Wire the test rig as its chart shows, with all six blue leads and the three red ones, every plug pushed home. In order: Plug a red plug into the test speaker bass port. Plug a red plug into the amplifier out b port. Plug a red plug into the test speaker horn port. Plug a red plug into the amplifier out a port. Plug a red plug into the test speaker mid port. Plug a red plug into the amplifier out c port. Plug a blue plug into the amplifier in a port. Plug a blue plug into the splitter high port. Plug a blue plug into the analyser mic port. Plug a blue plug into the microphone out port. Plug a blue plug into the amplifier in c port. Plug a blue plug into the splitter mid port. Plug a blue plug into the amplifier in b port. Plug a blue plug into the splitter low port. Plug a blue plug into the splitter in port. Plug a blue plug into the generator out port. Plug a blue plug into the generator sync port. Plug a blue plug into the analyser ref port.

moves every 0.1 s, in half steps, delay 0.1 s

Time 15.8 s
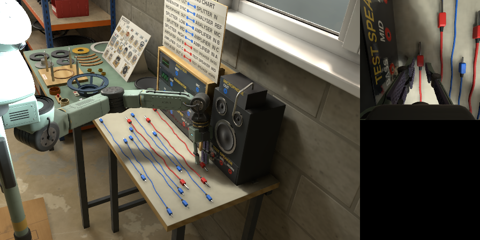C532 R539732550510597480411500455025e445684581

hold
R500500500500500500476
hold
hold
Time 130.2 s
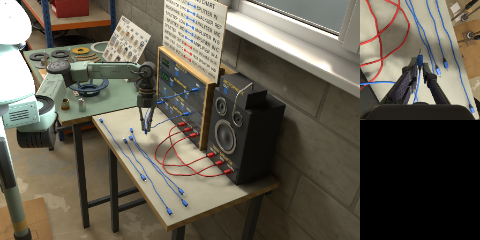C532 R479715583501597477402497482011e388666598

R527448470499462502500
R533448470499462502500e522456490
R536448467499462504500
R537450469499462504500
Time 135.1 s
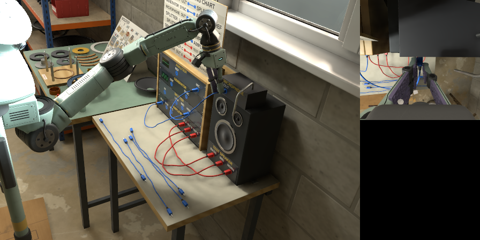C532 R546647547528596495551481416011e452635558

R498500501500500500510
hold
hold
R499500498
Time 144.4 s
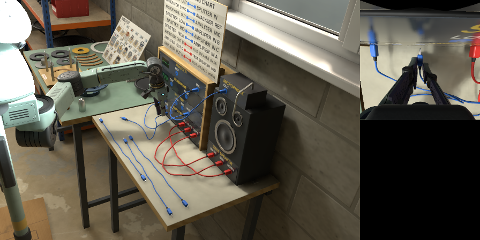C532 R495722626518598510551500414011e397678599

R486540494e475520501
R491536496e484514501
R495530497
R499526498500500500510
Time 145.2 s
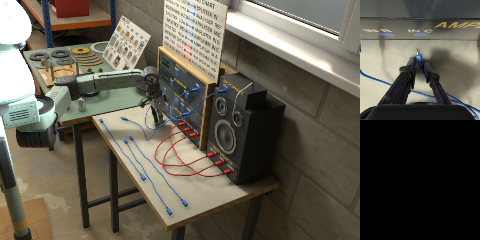C532 R492732625519598511550500413021e393684599

hold
R502500499500496500500
R502500499500492500500
R502502499500490500500
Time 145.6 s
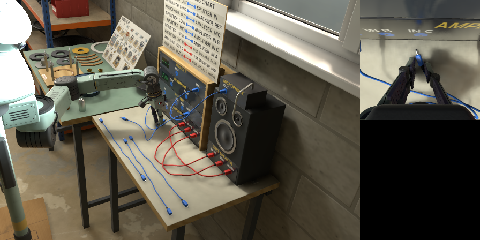C532 R493732625519598511552500414021e393684599

R502502501500490500500
R502502501500492500500
R502500499500492500500
hold
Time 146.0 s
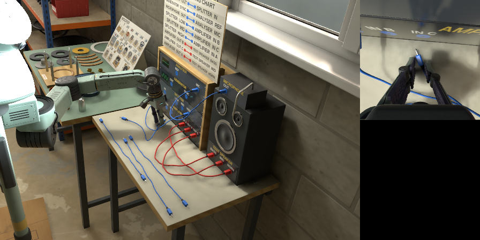C532 R493733625518598512557500418021e394684599

hold
hold
R501500502500500500479
hold
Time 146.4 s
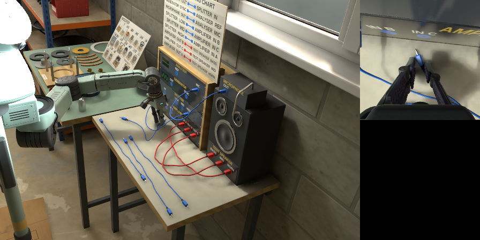C532 R493733625518598513558500419021e394684599

R500500500
hold
hold
hold
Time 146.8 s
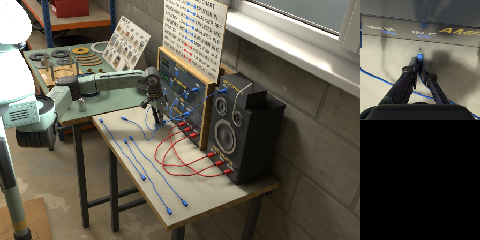C532 R493732625518598513558500419011e394684599

hold
hold
hold
hold
R500482500
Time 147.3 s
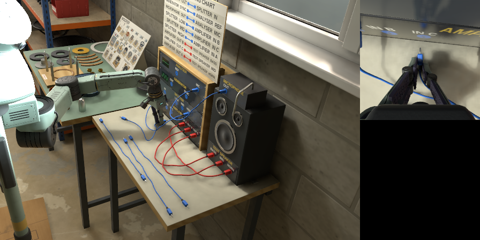C532 R493733625518598513558500419011e394684599

R500462500
R498438499499506498500e497466503
R495432495501512498500
R495452497503512497500
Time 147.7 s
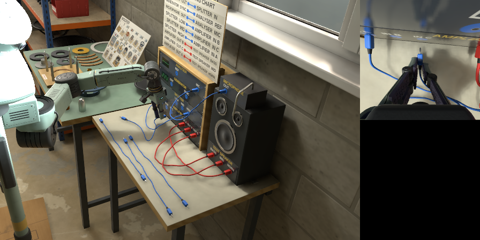C532 R493723625519597512556500417011e394680599

R499482498503510497500
R507506504499506498500
R513514509
R510512506
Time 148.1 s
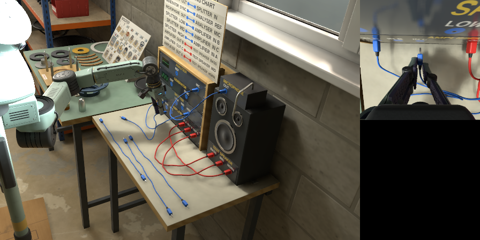C532 R493720625521597512551499414011e393678599

R505506503502500499500
hold
hold
R505500505
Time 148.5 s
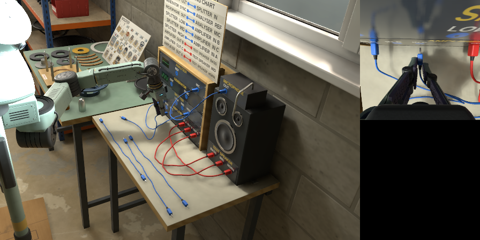C532 R494721625522597513551500414011e394679599

R513498509
R517498510
R519500509502500499500
R520502511501500498500
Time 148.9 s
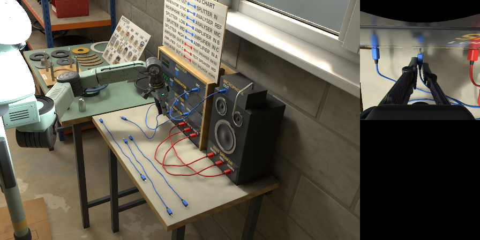C532 R497721627521597512551500414011e397679599

R522502512
R517504510
R515504508503500497500
R510502506
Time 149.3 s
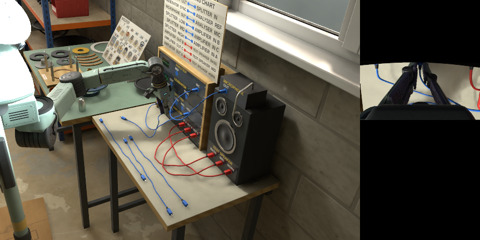C532 R499721628521597512551500414011e400679598

R507500504
R502500501
R498498499500500500500
R497498497
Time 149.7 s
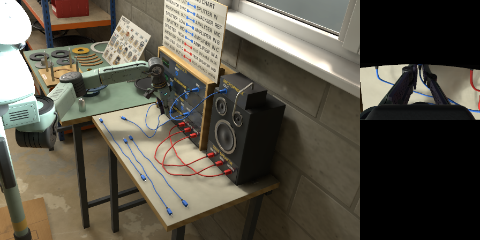C532 R499721628522597513551500414011e400679599

hold
hold
R498498499500502500510
Re498490501
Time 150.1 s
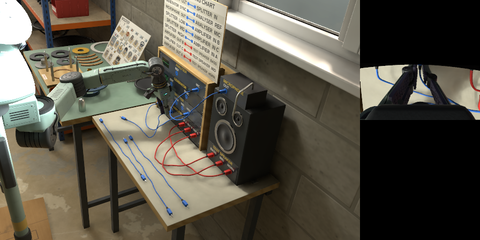C532 R499721628521597513551500414011e400679599

hold
hold
hold
hold
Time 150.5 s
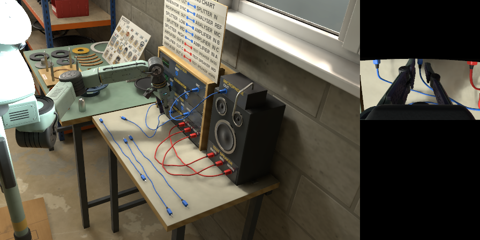C532 R498721628521597513550500414021e399678599

R492492494
R480478487
R466470483500494500500
R458470483498486501500
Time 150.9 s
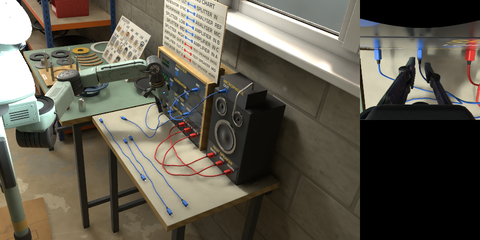C532 R496718626522597513551500414021e397677599

R457478489498476501500
R463484496498468501500
R469488501498462501500e481484499
R470492504498460501500
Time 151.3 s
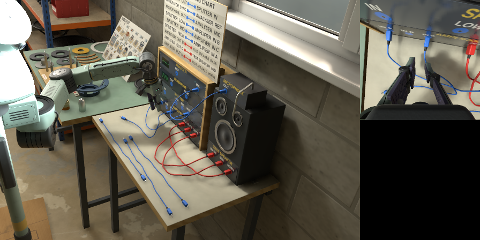C532 R488714624519597516566500425021e390675599

R468494505498460501500
R470494504500460500500
R470494502501460502500
R470496502499460502500e485488498
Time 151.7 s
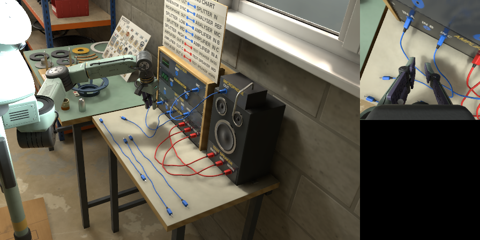C532 R481713625514597521585499447021e386673599

R470498504498460501500
R470500504498460501500
R470504502498460501500
R468504503498460501500
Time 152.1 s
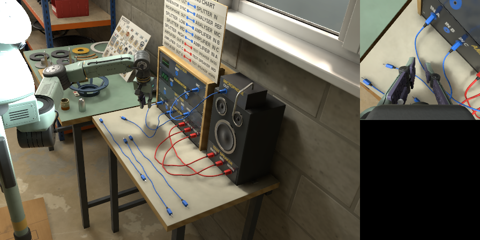C532 R475712626507597522596499474021e384672598

R468504503500460500500e485498498
R470506502500460500500e491492498
R471510502498460501500
R471512502498460501500e491494498
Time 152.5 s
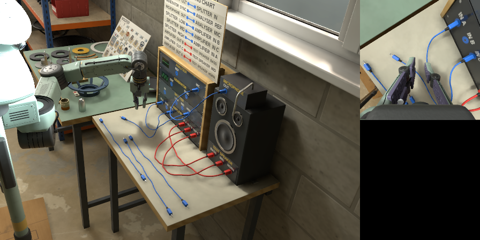C532 R468713626500597523600499503021e381672598

R470512504498460501500e484480496
R472512504498460501500e486474496
R473514501498460501500
R473518501500460500500
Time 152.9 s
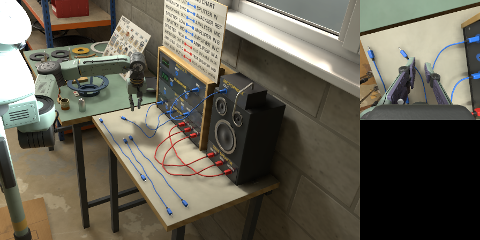C532 R462716627494598521595499532021e378668597

R476518503500462500500
R476518503500460500500e491500498
R476520503498460499500e493476496
R476520503498462499500e488478495
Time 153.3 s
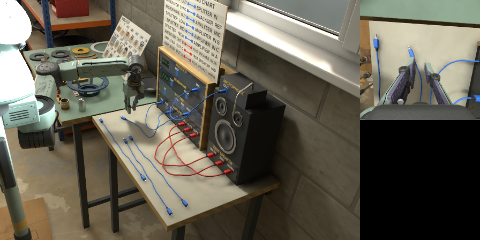C532 R457720627488598518582499558021e377669597

R478518502500462500500
R482518501500466500500
R485514500500474500500
R490510501500482500500
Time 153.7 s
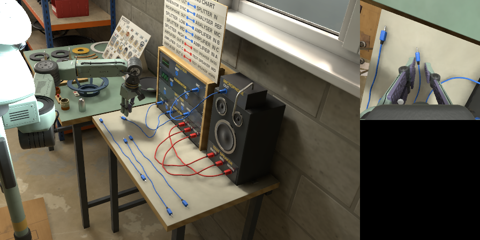C532 R453724628485598514564499577021e375667597

R494506500500488500500
hold
hold
hold
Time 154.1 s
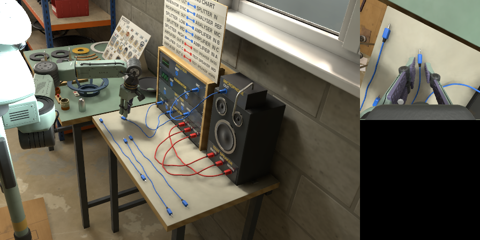C532 R452725628484598513558499581021e374669597

R502512499501500502500
R501522498502500506500
R501528498
R499524498501500504500e504502501
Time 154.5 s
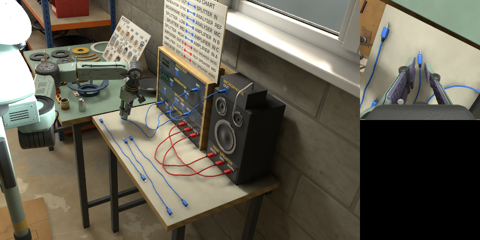C532 R452728627481597513559500581021e375669597

R500522500
R500518500
R500512500
hold
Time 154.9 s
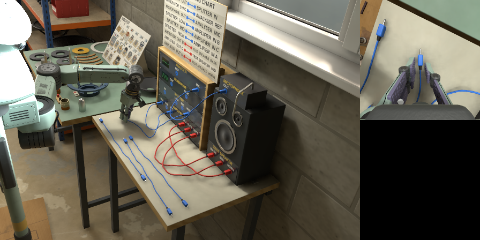C532 R452732627480597514558500581021e376671597

hold
R500500500500500500479
hold
hold
hold
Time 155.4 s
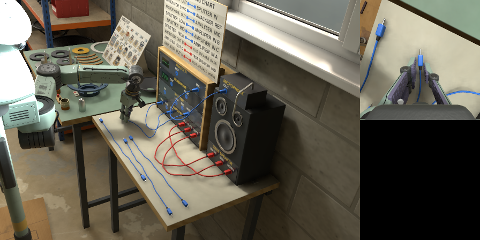C532 R452732627480597514558500581013e376671597

hold
hold
hold
hold
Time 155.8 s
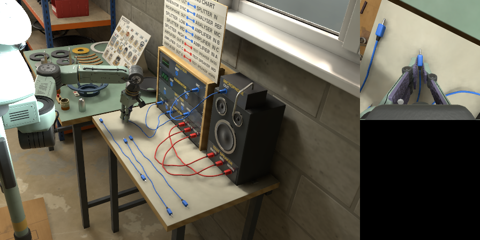C532 R452732627480597514558500581011e376671597

R502480499500502500500
R505460496500508500500
R516458491500520500500
R528470488500530500500
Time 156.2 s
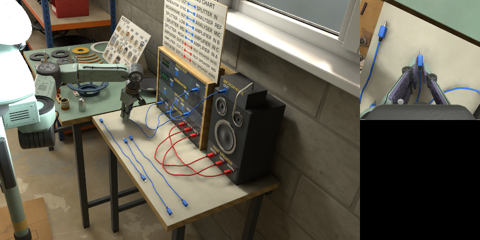C532 R452729627481597514560500580011e376669597

R534478486500536500500e515484500
R534478486500540500500e515484500
R533478484499540498500e513490501
R535478484498540499500e513492501
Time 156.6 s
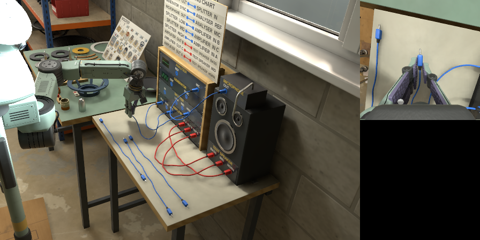C532 R458723624485597518578501563011e379666597

R535478484498540501500e515490500
R535478484500540500500e515490500
R537480483500540500500e515492500
R537480483499538498500e515494500
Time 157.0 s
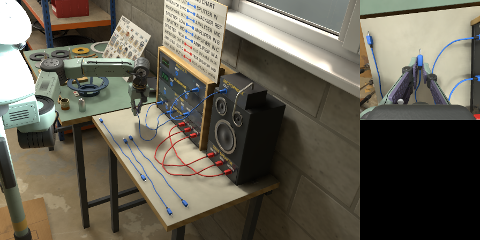C532 R466718621491597521593501537011e382664597

R537480483499540498500e515494500
R535480484500540500500
R537482483500540500500
R537482483498540501500
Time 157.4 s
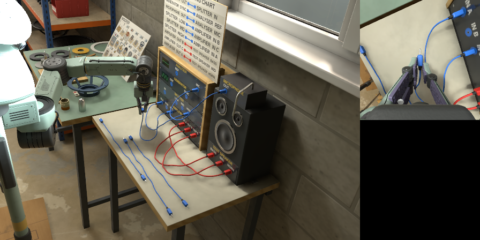C532 R473714618497597523600500509011e385663597

R537482483498540501500
R536482481500540500500
R538484481500540500500e518492499
R537484483500538500500
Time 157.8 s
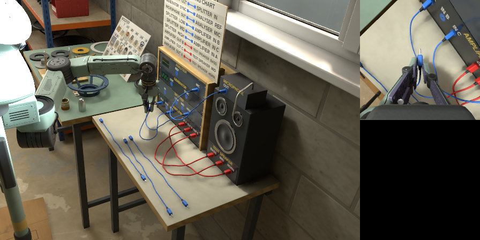C532 R481710614504598522598501480011e389663597

R537482483499540498500
R534482482499540498500
R536482481500540500500
R538482481500538500500
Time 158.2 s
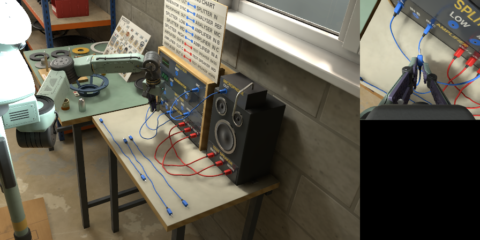C532 R489707610510598520588500453011e393662597

R537482483500540500500e524494497
R537482483500540500500e526494497
R535482484500540500500e526496497
R534484482498538501500e526500497
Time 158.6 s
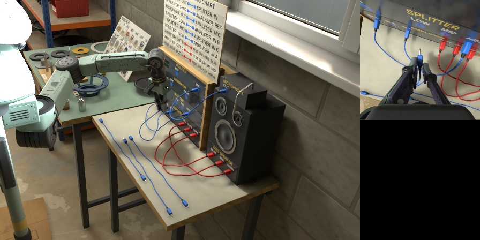C532 R496703607515598516571501430011e399661597

R534488486500534500500
R533496493500526500500
R530510502499516498500
R523518508
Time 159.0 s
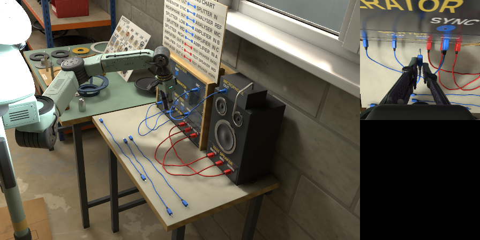C532 R504701604518598512552501415011e405662596

R512514507
R505506503
hold
hold
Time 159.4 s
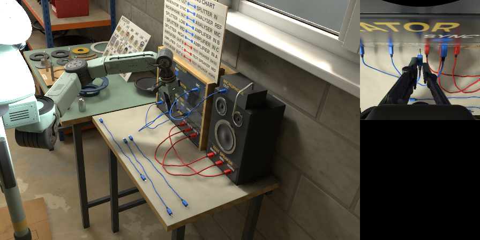C532 R507703605519598511550500413011e407664596

R503500503
R509500508
R513500509
R512500507502500499500
